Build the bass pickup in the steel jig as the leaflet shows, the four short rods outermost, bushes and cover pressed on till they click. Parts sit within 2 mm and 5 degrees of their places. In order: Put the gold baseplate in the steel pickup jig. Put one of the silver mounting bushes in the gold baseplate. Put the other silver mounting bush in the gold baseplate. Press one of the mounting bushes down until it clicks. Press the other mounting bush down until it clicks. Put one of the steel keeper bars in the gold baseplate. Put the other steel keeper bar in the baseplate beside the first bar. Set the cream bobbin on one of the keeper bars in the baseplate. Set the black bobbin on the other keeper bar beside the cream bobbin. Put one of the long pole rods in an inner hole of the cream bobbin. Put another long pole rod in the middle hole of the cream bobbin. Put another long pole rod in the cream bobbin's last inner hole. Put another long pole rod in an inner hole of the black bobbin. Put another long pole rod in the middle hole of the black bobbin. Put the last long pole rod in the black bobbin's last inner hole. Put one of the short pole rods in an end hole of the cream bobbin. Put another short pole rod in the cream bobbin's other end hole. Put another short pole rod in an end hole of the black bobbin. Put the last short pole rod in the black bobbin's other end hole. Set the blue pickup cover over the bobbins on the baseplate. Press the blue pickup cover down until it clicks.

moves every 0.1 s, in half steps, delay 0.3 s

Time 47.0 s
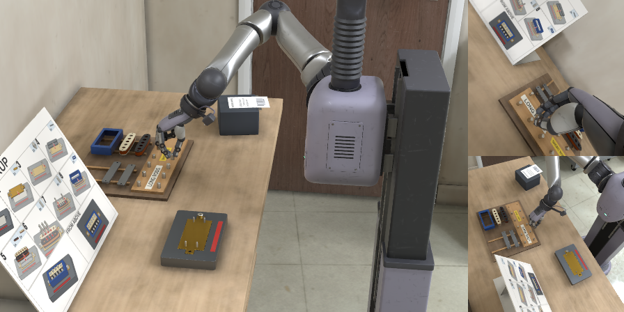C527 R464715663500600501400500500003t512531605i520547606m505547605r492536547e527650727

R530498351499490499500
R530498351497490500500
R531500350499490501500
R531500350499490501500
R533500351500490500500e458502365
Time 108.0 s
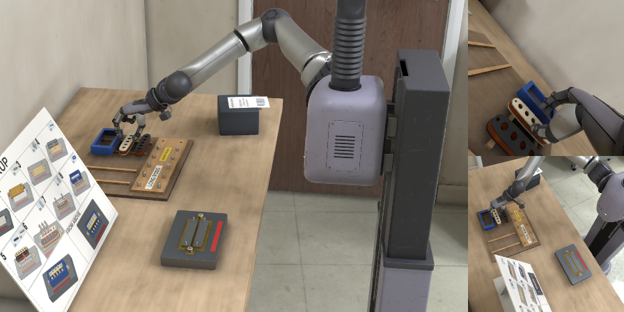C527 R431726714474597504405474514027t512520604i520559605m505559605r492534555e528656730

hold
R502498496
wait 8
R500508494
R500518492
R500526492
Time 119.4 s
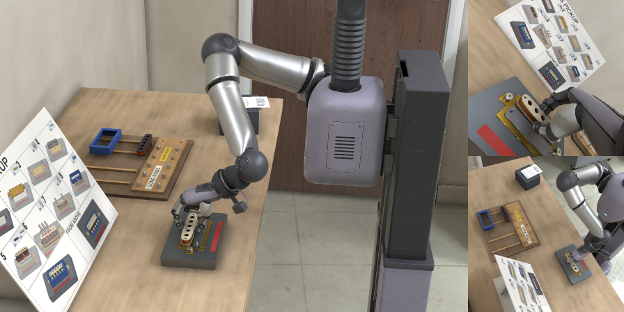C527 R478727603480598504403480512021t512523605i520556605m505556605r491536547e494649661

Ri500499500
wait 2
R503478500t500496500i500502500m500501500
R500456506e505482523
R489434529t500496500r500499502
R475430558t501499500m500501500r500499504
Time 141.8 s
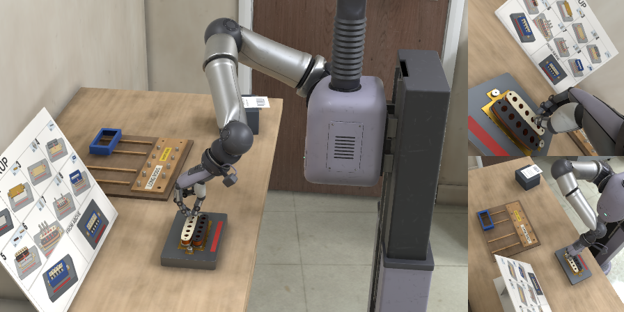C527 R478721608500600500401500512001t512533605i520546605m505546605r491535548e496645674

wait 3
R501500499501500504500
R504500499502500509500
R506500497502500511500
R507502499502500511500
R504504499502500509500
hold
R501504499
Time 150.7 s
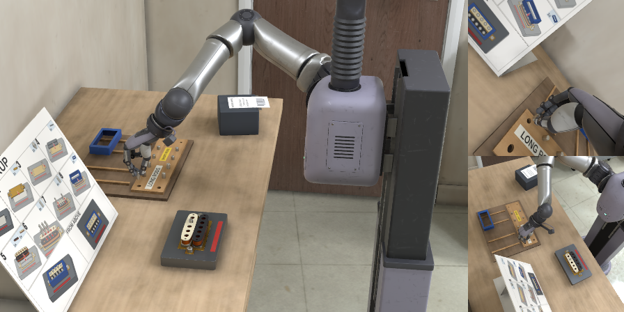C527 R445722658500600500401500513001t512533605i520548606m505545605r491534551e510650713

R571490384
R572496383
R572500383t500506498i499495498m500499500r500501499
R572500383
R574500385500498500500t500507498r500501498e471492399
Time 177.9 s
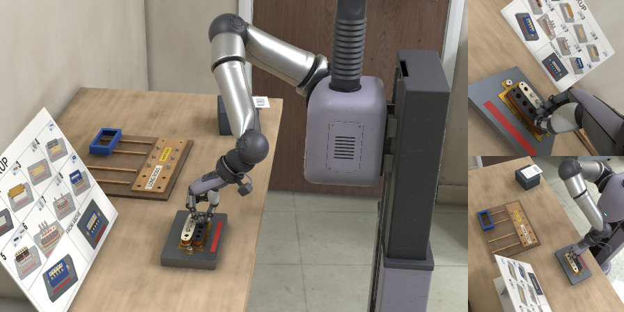C527 R485724607496600502401496512005t512530605i520548606m505548605r491535550e498639666

R462458583r500499504
R452476605499500499500
R448492618e528506632
R450498624t500500499e536516632
R452500625499500499500
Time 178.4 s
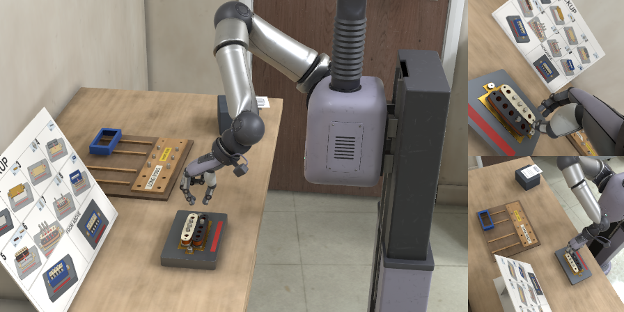C527 R482715614496600502401496512015t512526605i520553606m505553605r491534554e502635676

R454500625
R456498627500502497500
R460500628500502497500
R463500628
R466500629499500499500e579544596
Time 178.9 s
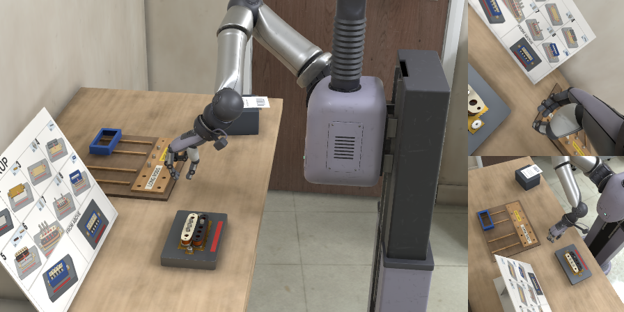C527 R471714639497600501401497512015t512526604i520553606m505553605r491534555e510637703

R468500629499500499500e581548586
R471506626e579552575
R476534608e557552554
R483560583e532550536
R491572549501500499500e506542519
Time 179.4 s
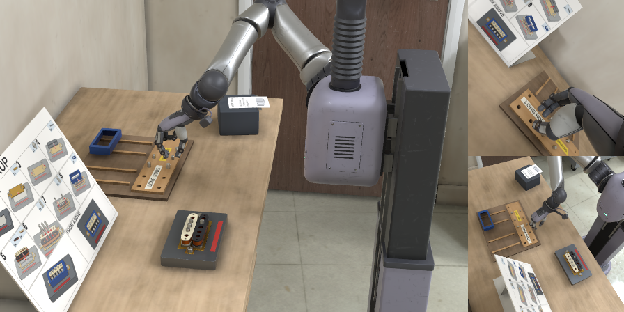C527 R464714666499600500401499513015t512526604i520553606m505553605r491534555e526644723

R495566524e494528508
R498542507
R500522500
hold
hold
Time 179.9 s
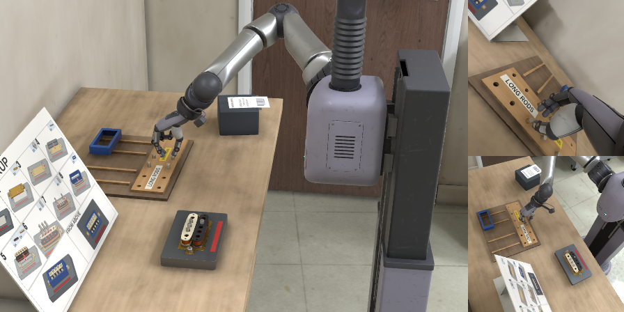C527 R460724682500600500401500513015t512526604i520553606m505553605r491534555e533653731

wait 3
R502498496
hold
hold
R500498497
hold
hold
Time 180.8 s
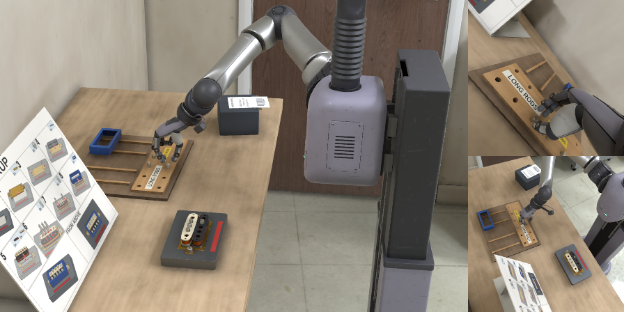C527 R461727682500600500401500513015t512526604i520553606m505553605r491534555e532654731

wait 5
R501514499
R500526497
R499526499
hold
hold
R501500499
hold
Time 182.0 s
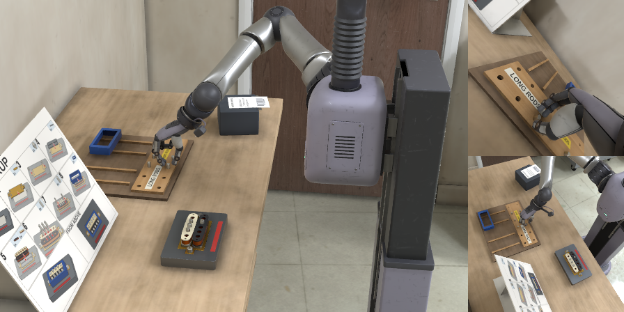C527 R460730682500600500401500513015t512526604i520553606m505553605r491534555e530655730

hold
Rt500504501i500494500m500495500
R501498499
Ri500494500m500494500
Rt500506500i499493500m500494500
Rt500507500m500494500
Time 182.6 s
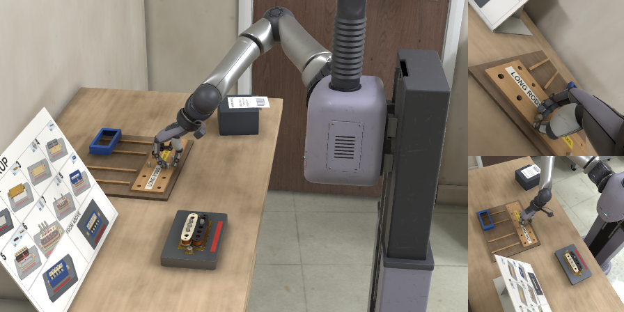C527 R460730682500600500401500513011t512527605i520551606m505551606r491534555e530655730

R501500499t500504499m500497499
Rt501506497i499497498m500498498
Rt501509497i499496498m500497498r500500498
Rt501509497i499497498m500497498
Rt501507498i500499499m500498499r500500497
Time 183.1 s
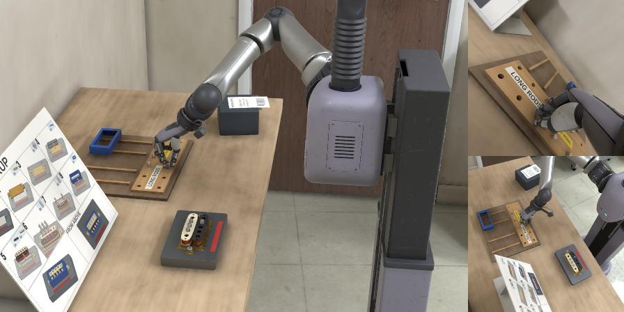C527 R460730682500600500401500513002t512530606i520545606m505545606r491534555e530655731

Rt501506498i500500499
Ri500500499r500501498
Ri500501499
Ri500501499
R501496499
R501478499
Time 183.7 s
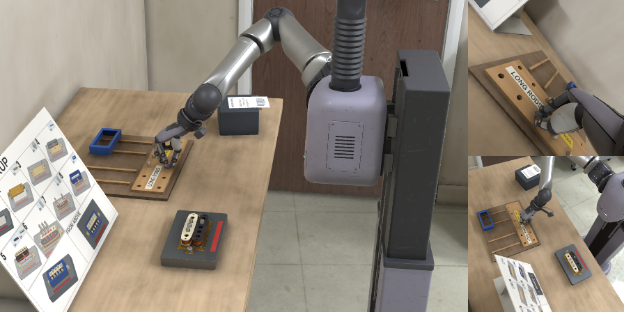C527 R461730682500600500401500513001t512531605i520543606m505546606r491534552e530655731

R502456496
R504424483
R510406467
R520410433
R530428402e471448462
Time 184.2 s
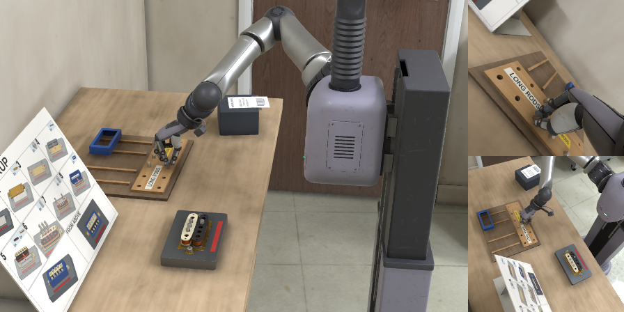C527 R461728682500600500401500513001t512531605i520543606m505546606r491535551e531654731

R538456379e446448444
R542478368e430450429
R543494363t502507498i500500499m500496498r500500499
R544500361i500500499
R544500361t502508498i500500499
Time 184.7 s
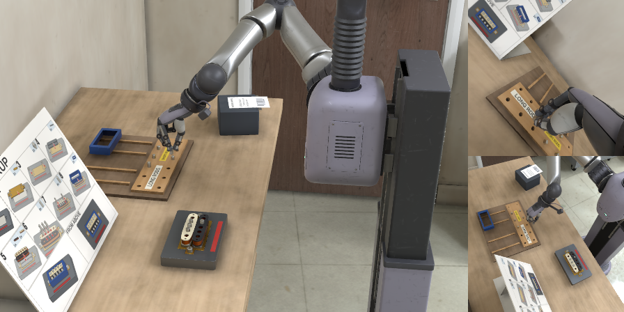C527 R464712669500600500401500513001t512531605i520543606m505546606r491535551e529645725

R544500361i500500499m499496498r500501499
R545500362i500500499
R544498361500498500500
R545500362e454494369
R543502363
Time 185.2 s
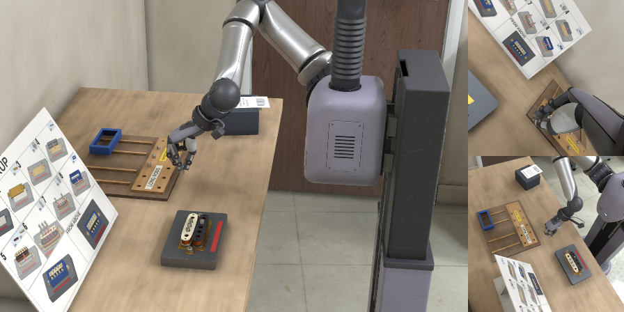C527 R473712641500600500401500513001t512531605i520543606m506546605r491535550e512635705

R542514370
R538528384
R528544418
R515550454
R506540483
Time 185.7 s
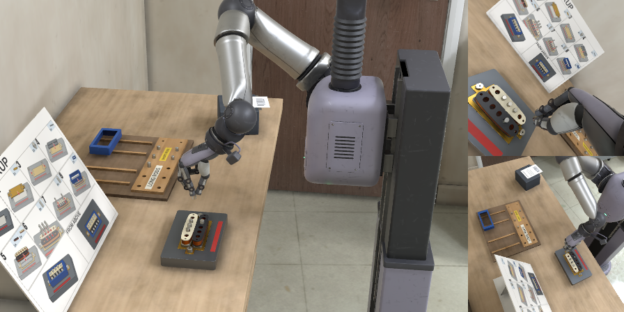C527 R481712613500600501401500512000t513531605i520543606m505546605r491536549e503633677

Rt501506498m500497498
Rt501505499i500501500m500498499
Rt501505498i500501499r500499500
Rr500499501
hold
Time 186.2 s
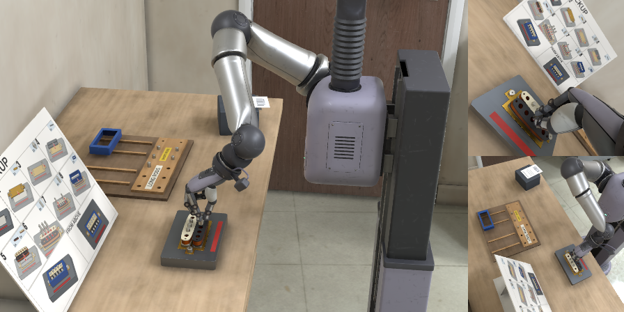C527 R484720602500600500401500512000t513531605i520543606m505546605r491536549e500637664

hold
hold
hold
R500500500
hold
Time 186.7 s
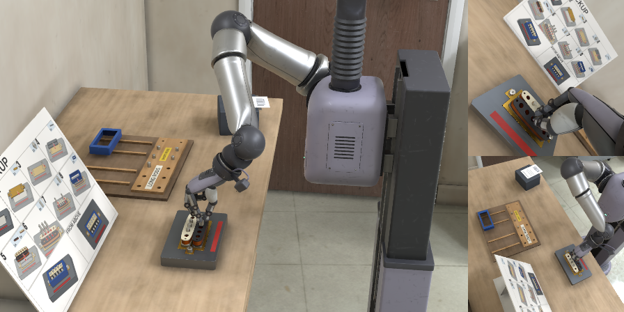C527 R484720602500600500401500512001t512531604i520543606m505546605r491535550e500637664

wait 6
R500500500501500501500
R500502497503500503500
R500504497
R500504497
R500504500501500501500
R500506500
R501506501
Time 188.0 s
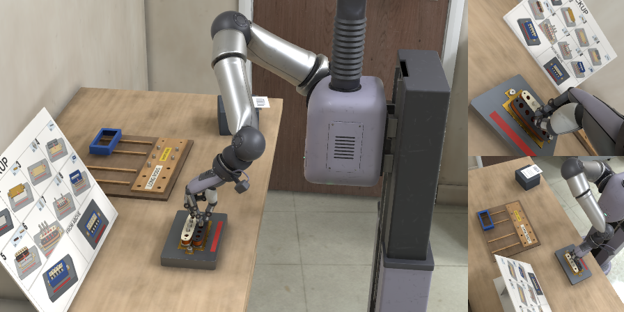C527 R484721602499600501401499512001t512531604i520543606m505546605r491535550e500638663

R501508499
R501510499t500505499i500501499
R501512499
R500510500
hold
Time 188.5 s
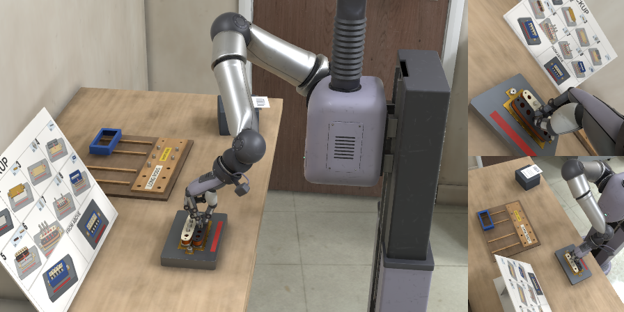C527 R484722602498600502401498512001t512531604i520543606m505546605r491535550e500638662

hold
hold
Rt500504499m500498499
R501498499t500501500m500499500
R501496499t500499500m500501500
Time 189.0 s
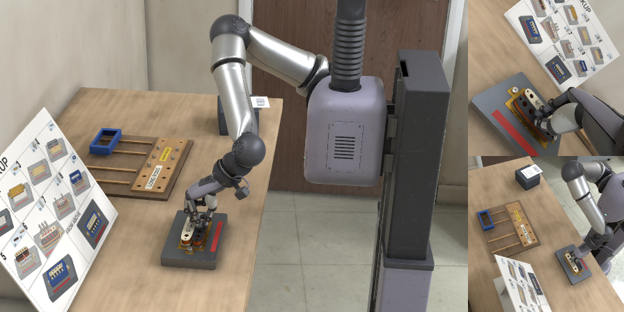C527 R484724602498600502401498512001t512531605i520543606m505546605r491535550e499639662

R501492499t500498500i500503501m500502500
R501474501t500497500i500505501m500504500
R498456507t500496500i501508502m500505500
R487444533t501495500i500512500m500507500r500499502
R471444564t501499500i500510500m500503500r500499504
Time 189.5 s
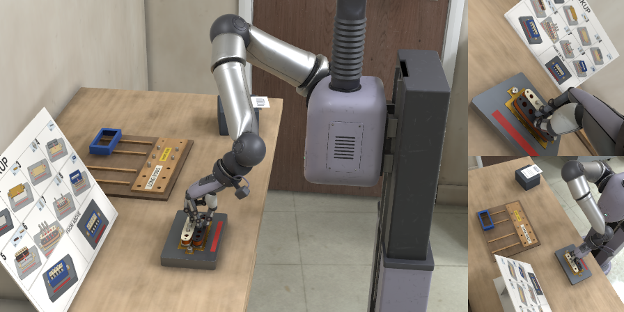C527 R484723602498600502401498512004t511529605i520543606m505547605r491535550e499639662

R456460597i500506499
R446480619499500499500i500501499r500500503
R443492630
R443498633
R443500633e540520631
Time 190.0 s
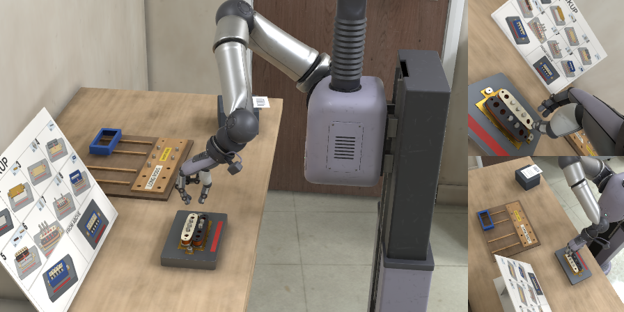C527 R479714613498600502401498512015t512525605i520554606m505553605r491534554e502634673

R441500632
R440500633500502500500
R440500633
R440500633
R440500633499500499500
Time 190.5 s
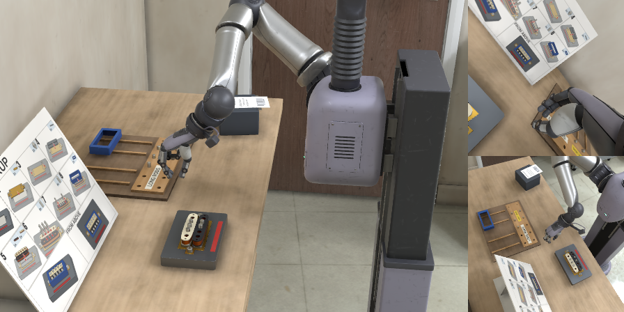C527 R467713640499600501401499512014t512526605i520553606m505553605r491534555e509636701

R440500633e557540575
R443506630e551540562
R449530616e532546547
R457558596
R473572562
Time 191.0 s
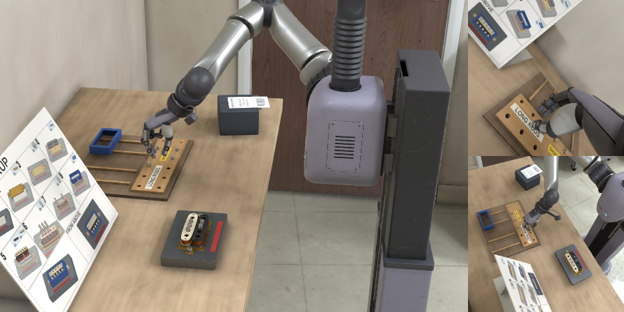C527 R455713668500600500401500512014t512526605i520553606m505553605r491534555e522642720

R484568533
R495546510
hold
hold
hold
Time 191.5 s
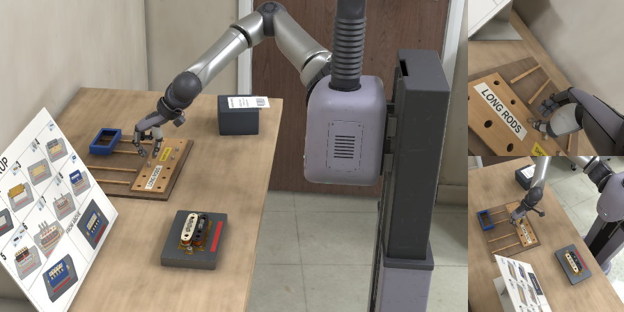C527 R448725684500600500401500512014t512526605i520553606m505553605r491534555e525650726

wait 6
R500498497
hold
hold
hold
hold
R501512499
R500526497
R500526497
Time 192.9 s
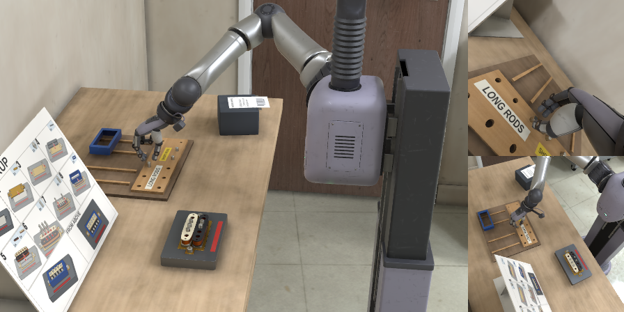C527 R448727684500600500401500512014t512526605i520553606m505553605r491534555e524651726

hold
hold
hold
hold
Rt500507500i500494500m500495500
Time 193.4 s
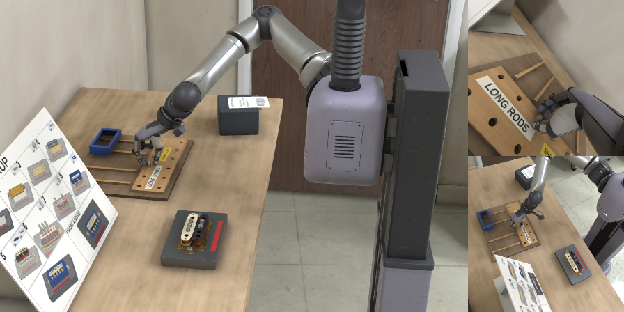C527 R448730684500600500401500512014t512526605i520553606m505553605r491534555e523653725

R500498500
Rt500507500i500494500m500495500
R500498500500502500500t500507499i500493499m500495499
Rt500502499i500495500m500494500
Rt501507498i499497499m500498499
Rt501510496i499497498m500498498r500500498
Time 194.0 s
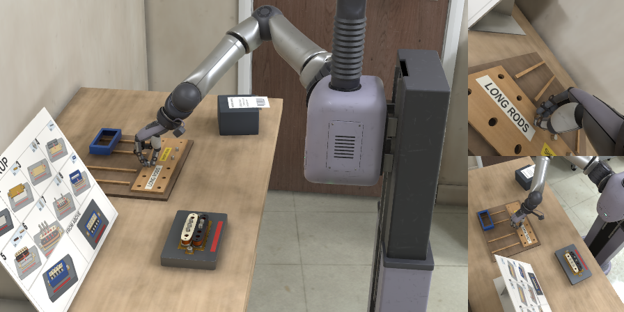C527 R448730684500600500401500512004t512531605i520548606m505548606r491534555e523653726

R501500499t501509497i499498498
Rt501510497i500498498m500496498r500500498
Rt501508498i500499499r500500498
Rr500500498
Ri500500499r500501498
